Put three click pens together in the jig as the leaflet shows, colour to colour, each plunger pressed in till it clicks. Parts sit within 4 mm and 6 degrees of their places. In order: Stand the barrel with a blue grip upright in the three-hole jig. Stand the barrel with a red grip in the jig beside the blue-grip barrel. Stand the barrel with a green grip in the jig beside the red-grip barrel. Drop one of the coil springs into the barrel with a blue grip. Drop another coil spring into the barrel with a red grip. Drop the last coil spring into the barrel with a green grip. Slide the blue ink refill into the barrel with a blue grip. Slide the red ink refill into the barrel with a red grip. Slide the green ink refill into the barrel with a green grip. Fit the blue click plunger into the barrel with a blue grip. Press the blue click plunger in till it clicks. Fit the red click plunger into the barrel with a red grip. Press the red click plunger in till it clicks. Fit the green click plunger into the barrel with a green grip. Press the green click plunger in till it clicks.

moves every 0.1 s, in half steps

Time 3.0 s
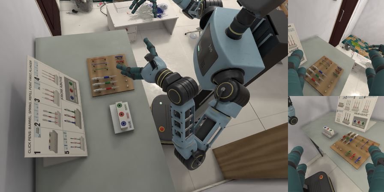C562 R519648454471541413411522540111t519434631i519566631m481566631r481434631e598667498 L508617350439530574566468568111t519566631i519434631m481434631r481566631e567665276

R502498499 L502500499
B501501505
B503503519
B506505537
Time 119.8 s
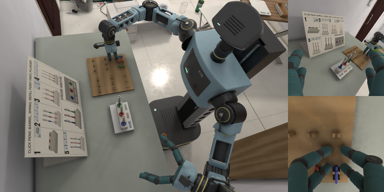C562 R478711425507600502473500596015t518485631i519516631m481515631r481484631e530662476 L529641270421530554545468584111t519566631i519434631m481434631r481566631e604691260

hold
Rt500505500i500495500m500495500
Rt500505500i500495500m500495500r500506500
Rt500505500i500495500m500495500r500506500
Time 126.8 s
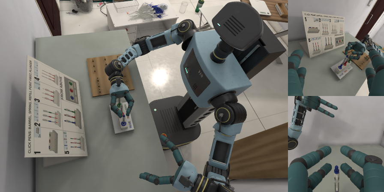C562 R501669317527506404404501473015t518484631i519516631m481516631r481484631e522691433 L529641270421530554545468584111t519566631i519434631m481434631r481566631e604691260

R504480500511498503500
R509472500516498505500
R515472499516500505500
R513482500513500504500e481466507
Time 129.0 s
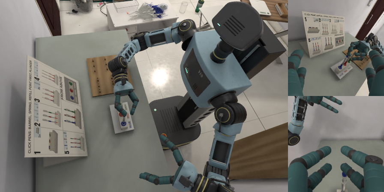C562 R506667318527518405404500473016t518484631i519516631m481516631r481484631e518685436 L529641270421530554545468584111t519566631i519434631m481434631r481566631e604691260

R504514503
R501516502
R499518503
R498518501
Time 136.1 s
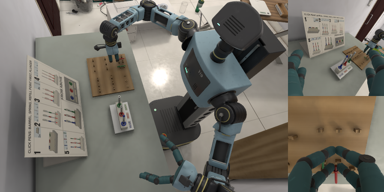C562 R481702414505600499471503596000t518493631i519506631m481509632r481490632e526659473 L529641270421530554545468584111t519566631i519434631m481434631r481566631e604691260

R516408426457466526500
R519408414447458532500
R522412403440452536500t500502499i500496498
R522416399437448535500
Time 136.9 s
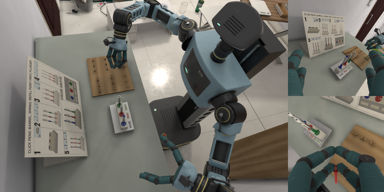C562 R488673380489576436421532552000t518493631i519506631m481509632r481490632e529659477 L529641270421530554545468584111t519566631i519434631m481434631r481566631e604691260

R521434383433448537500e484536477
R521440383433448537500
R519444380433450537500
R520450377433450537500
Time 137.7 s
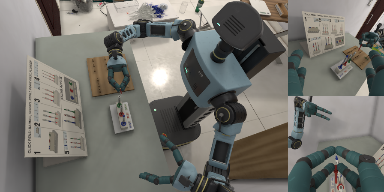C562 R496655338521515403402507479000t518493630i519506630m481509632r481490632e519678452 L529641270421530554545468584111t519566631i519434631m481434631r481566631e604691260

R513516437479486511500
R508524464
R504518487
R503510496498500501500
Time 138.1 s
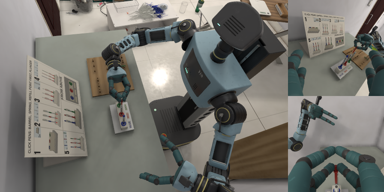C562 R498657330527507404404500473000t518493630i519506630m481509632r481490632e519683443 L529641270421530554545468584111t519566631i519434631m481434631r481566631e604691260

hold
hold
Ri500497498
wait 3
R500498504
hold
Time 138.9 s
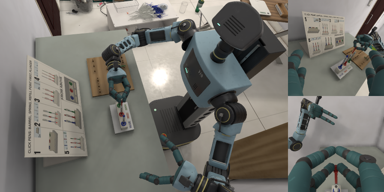C562 R498658329527507404404500473000t518493630i519506630m481509632r481490632e519684443 L529641270421530554545468584111t519566631i519434631m481434631r481566631e604691260

hold
R502500504
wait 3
R503500501
R503506501
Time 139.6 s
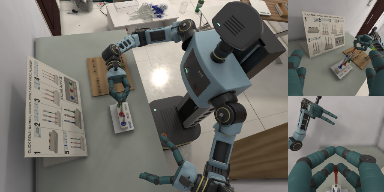C562 R498658330527507404404500473000t518493630i519506630m481509632r481490632e519684443 L529641270421530554545468584111t519566631i519434631m481434631r481566631e604691260

R503510501499500498500
R501512502
R501514502
R501514502
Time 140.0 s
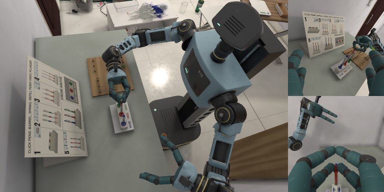C562 R498660329527507404404501473000t518493630i519506630m481509632r481490632e520685443 L529641270421530554545468584111t519566631i519434631m481434631r481566631e604691260

R502514504
R502512504
R502512504
R501514502
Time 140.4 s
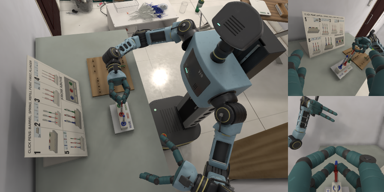C562 R498663330527507404404501473000t518493630i519506630m481509632r481490632e521686443 L529641270421530554545468584111t519566631i519434631m481434631r481566631e604691260

R501514502
R501514502
R501512502
R503512501
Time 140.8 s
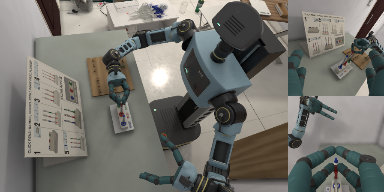C562 R498665329527507404404501473000t518493630i519506630m481509632r481490632e521687443 L529641270421530554545468584111t519566631i519434631m481434631r481566631e604691260

R504514503
R502514504
R502514504
R501512502
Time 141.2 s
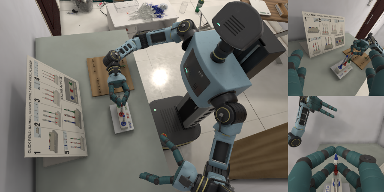C562 R498668330527507404404501473000t518493630i519506630m481509632r481490632e522689444 L529641270421530554545468584111t519566631i519434631m481434631r481566631e604691260

R501510502
hold
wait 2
Rt500501499i500497499m500493497
Rt500498500i500501500m500497498r500504498
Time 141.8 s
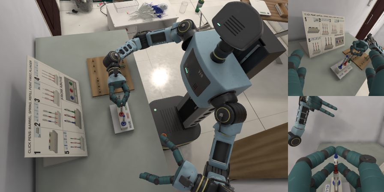C562 R498669329527507404404501473000t518493630i519506630m481509632r481490632e523689443 L529641270421530554545468584111t519566631i519434631m481434631r481566631e604691260

Rt500493501i500507501m500503499r500498499
Rt500491501i500511501m500507499r500494499
Rm500507500
Rm500506500r500495500
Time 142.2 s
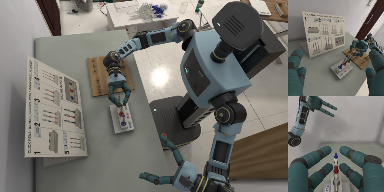C562 R498669329527507404404501473015t518484631i519515631m481515631r481485631e523689443 L529641270421530554545468584111t519566631i519434631m481434631r481566631e604691260

Rm500503500
Ri500501500m500501500r500499500
R503496501t500501500i500499500
R503486501505500502500i500499500
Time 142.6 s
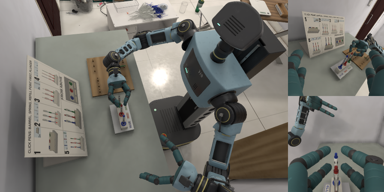C562 R498669329527507404404501473016t518484631i519516631m481517631r481484631e523689443 L529641270421530554545468584111t519566631i519434631m481434631r481566631e604691260

R506476499511500503500
R513472500516500505500
R518476500516500505500
R516484501
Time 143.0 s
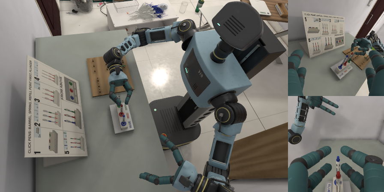C562 R500665329527516405404500473015t518484631i519516631m481517631r481484631e520684444 L529641270421530554545468584111t519566631i519434631m481434631r481566631e604691260

R510492502505500502500
hold
hold
R502500504
R507500505
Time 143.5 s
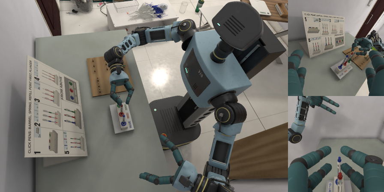C562 R500665329526517405404500473015t518484631i519516631m481517631r481484631e519683445 L529641270421530554545468584111t519566631i519434631m481434631r481566631e604691260

R513504507
R515508508
R512512505
R506512503
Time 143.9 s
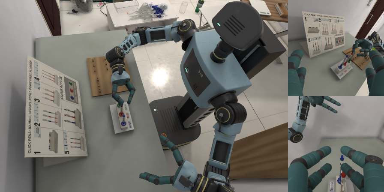C562 R502666330526517405404500473015t518484631i519516631m481517631r481484631e520684446 L529641270421530554545468584111t519566631i519434631m481434631r481566631e604691260

R504512503
R502512504e502500504
R502514504m500499500
R501516502
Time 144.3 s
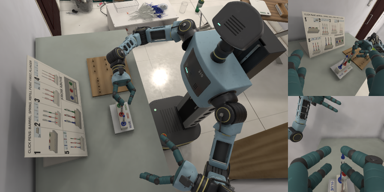C562 R502667330526517405404500473015t518484631i519516631m481516631r481484631e520684447 L529641270421530554545468584111t519566631i519434631m481434631r481566631e604691260

R500520500
hold
hold
Rm500501500
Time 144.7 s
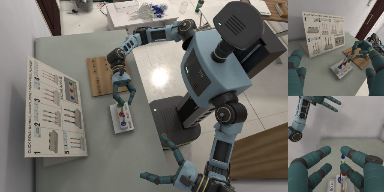C562 R503668330526516405404499473015t518484631i519516631m481515631r481484631e521684447 L529641270421530554545468584111t519566631i519434631m481434631r481566631e604691260

hold
hold
R499510503
R499502503
R501494502m500502501
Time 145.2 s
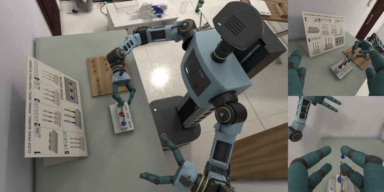C562 R502667330526517405404499473015t518484631i519516631m481515630r481484631e520684447 L529641270421530554545468584111t519566631i519434631m481434631r481566631e604691260

R500486504
R498480519504502498500
R495480539507506496500
R489488566517516489500m500499500
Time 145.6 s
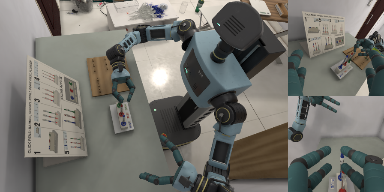C562 R501665334524519405403502475015t518484631i519516631m481517631r481484631e520682449 L529641270421530554545468584111t519566631i519434631m481434631r481566631e604691260

R483498590531528482500m500499500
R479508608544540473500
R478516619555550467500
R477524625562556463500
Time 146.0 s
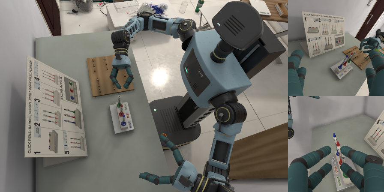C562 R497667352507542410402520502015t518484631i519516631m481516631r481484631e523672465 L529641270421530554545468584111t519566631i519434631m481434631r481566631e604691260

R475530626564558462500
R474534624566558462500
R473540622566558462500
R474544619566558462500
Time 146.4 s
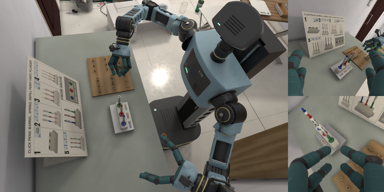C562 R491674373492573432416531544015t518484631i519516631m481516631r481484631e528661475 L529641270421530554545468584111t519566631i519434631m481434631r481566631e604691260

R473550618566560462500
R473556613567560461500
R473562609567560461500
R475570601567558463500
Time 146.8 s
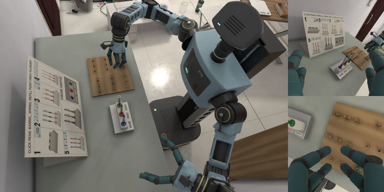C562 R486685393493594468444523580015t518484631i519516631m481516631r481484631e527657474 L529641270421530554545468584111t519566631i519434631m481434631r481566631e604691260

R480578592565554464500
R484584574554546470500
R488582556543536478500
R492568533527522486500
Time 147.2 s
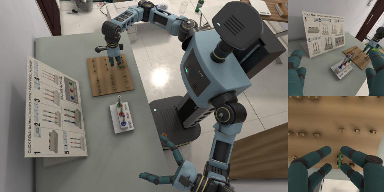C562 R483699405505600498470504595015t518484631i519516631m481516631r481484631e523658469 L529641270421530554545468584111t519566631i519434631m481434631r481566631e604691260

R498550517
R502528508
R502512504504500500500
hold
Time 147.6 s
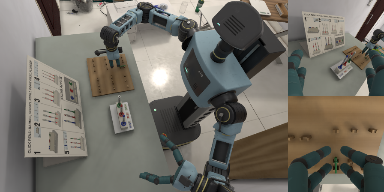C562 R483704407507600502473500596015t518484631i519516631m481516631r481484631e522660468 L529641270421530554545468584111t519566631i519434631m481434631r481566631e604691260

hold
R501500502500500500500
hold
R503504501
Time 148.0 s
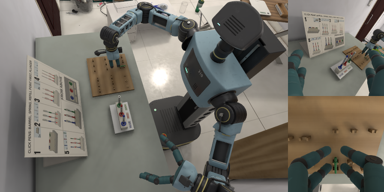C562 R483704407507600502473500596015t518484631i519516631m481516631r481484631e522660468 L529641270421530554545468584111t519566631i519434631m481434631r481566631e604691260

R503510501498502501500
R504520500
R503528501
R503532501e500502500
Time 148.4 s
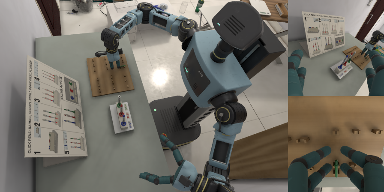C562 R483707407507600502473500596015t518484631i519516631m481516631r481484631e523661468 L529641270421530554545468584111t519566631i519434631m481434631r481566631e604691260

R501528502
R501520502
hold
R503504501
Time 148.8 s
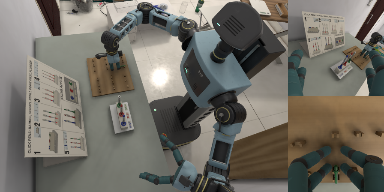C562 R483711407507600502473500596015t518484631i519516631m481516631r481484631e523661469 L529641270421530554545468584111t519566631i519434631m481434631r481566631e604691260

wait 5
R502500499
hold
hold
hold
Rt500505500i500495500m500495500r500505500
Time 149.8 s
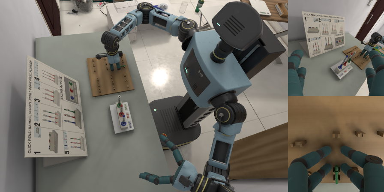C562 R483711407506600502473500596015t518484631i519516631m481516631r481484631e523661469 L529641270421530554545468584111t519566631i519434631m481434631r481566631e604691260

hold
Rt500505500i500495500m500495500r500505500
Rt500505500i500495500m500494500r500505500
Rt500505500i500495500m500495500r500505500
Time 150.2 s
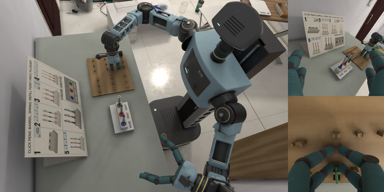C562 R483711407507600502473500596004t518490631i519511631m481511631r481489631e523661469 L529641270421530554545468584111t519566631i519434631m481434631r481566631e604691260

Rt500505500i500495500m500494500r500505500
R500496500t500503500m500498499r500501499
R500488500t500502498i500496498m500493497r500506497
R502476499t500502498
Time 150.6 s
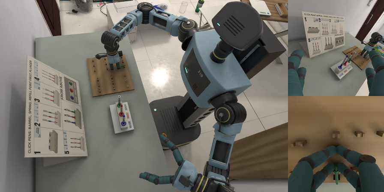C562 R483710407507600502473500596000t518494631i519507632m481510632r481490632e523661469 L529641270421530554545468584111t519566631i519434631m481434631r481566631e604691260

R503458496496498502500
R503442489493496504500
R507430474480484513500
R511422456465472520500
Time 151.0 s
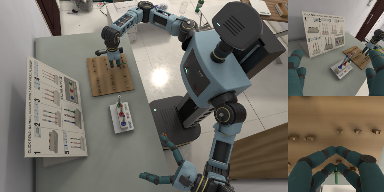C562 R483702404504600497470504595000t518494630i519507631m481509632r481490631e523659469 L529641270421530554545468584111t519566631i519434631m481434631r481566631e604691260

R514420441450458530500
R515420429440450536500
R518422421434446538500
R518424417431444540500
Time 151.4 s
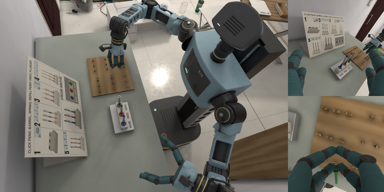C562 R485688392491593465444524579000t518494630i519507631m481509632r481490631e528657475 L529641270421530554545468584111t519566631i519434631m481434631r481566631e604691260

R517426415431444540500
R515430411429444541500
R514434409429444541500
R513436408429444541500
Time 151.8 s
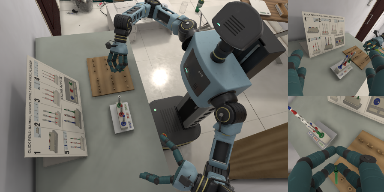C562 R489676376491569428416533543000t518494630i519507631m481509632r481490631e531660479 L529641270421530554545468584111t519566631i519434631m481434631r481566631e604691260

R512438406429444541500
R513440403429444541500
R511444404429446541500
R512450406432450538500
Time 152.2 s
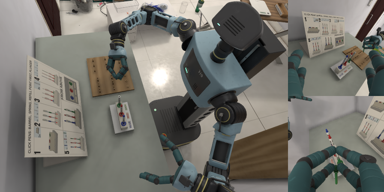C562 R491664359508534406402521499000t518494630i519507631m481509632r481490631e527669472 L529641270421530554545468584111t519566631i519434631m481434631r481566631e604691260

R510458411442458532500
R511466418456468525500
R510478436472480515500e475532430
R508492455484490508500
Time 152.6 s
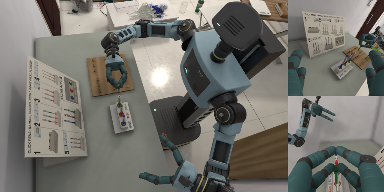C562 R494658345525509404403502475000t518494630i519507631m481509632r481490631e522680456 L529641270421530554545468584111t519566631i519434631m481434631r481566631e604691260

R506498477
hold
hold
hold
hold
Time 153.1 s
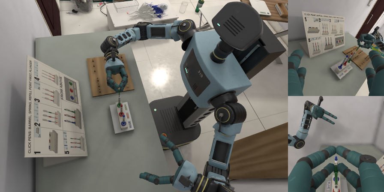C562 R494658341527506404404500473000t518494630i519507631m481509632r481490631e521681453 L529641270421530554545468584111t519566631i519434631m481434631r481566631e604691260

R501504502499500498500
R501510502
R501514502498500496500
R501514502
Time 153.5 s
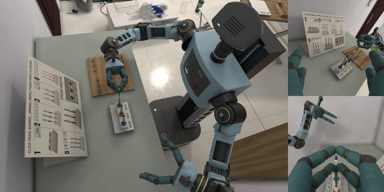C562 R494659341527506404404501473000t518494630i519507631m481509632r481490631e521682453 L529641270421530554545468584111t519566631i519434631m481434631r481566631e604692260

R501514502
R501512502
R501514502
R502514504
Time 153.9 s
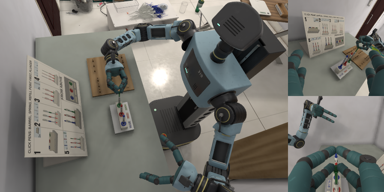C562 R494661341527505404404501473000t518494630i519507631m481509632r481490631e522683453 L529641270421530554545468584111t519566631i519434631m481434631r481566631e604692260

R502514504
R502512504
R501512502
R501514502
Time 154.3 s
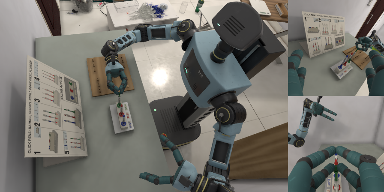C562 R494664342527505404404501473000t518494630i519507631m481509632r481490631e523684454 L529641270421530554545468584111t519566631i519434631m481434631r481566631e604692260

R503514501
R503514501
R503514501
R501514502
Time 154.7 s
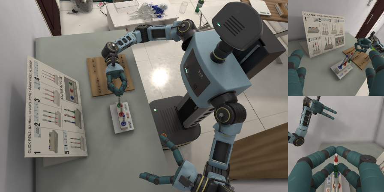C562 R494667341527505404404502473000t518494630i519507631m481509632r481490631e524685453 L529641270421530554545468584111t519566631i519434631m481434631r481566631e604692260

R501512502
R501512502
hold
hold
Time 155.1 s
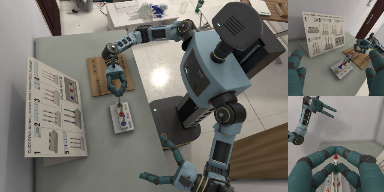C562 R494669341527505404404502473000t518494630i519507631m481509632r481490631e524686453 L529641270421530554545468584111t519566631i519434631m481434631r481566631e604692260

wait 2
R502500504t500501500i500498499m500495498r500505498
Rt500497500i500502499m500499498r500501499
Rt500492500i500507500m500505499r500496499
Rt500491501i500509501m500507500r500494500
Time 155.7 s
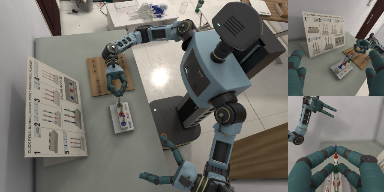C562 R494669342527505404404502473001t518491630i519509630m481510631r481489631e524686454 L529641270421530554545468584111t519566631i519434631m481434631r481566631e604692260

Rt500493501m500507500r500494500
Rm500504500
Ri500502500r500498500
hold
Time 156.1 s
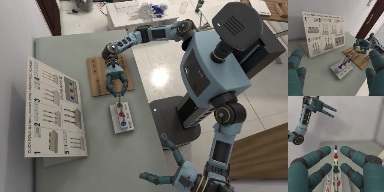C562 R494669342527505404404502473015t518484631i519516631m481516631r481484631e524686454 L529641270421530554545468584111t519566631i519434631m481434631r481566631e604692260

R503494501503498501500
R504482498509498504500
R508474498514498506500
R515472499517500507500
